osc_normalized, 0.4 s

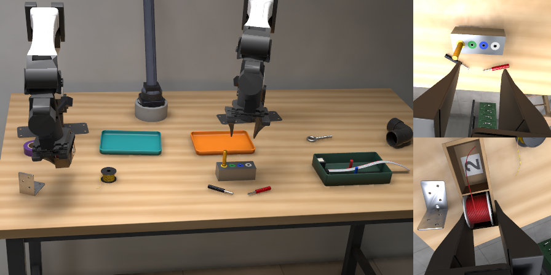R 390 -300 88, 1 17 -99, 27 95 17, 32. L 385 160 125, 12 -6 -99, 26 97 -3, 56. Camera 1869 -407 933, -84 27 -46, 27 96 7

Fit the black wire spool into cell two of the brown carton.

[-0.198, -0.080, 0.206, 0.196, -0.148, 0.337, 0.19, -0.048, -0.576, -0.023, -0.092, -0.156, -0.289, -0.49]
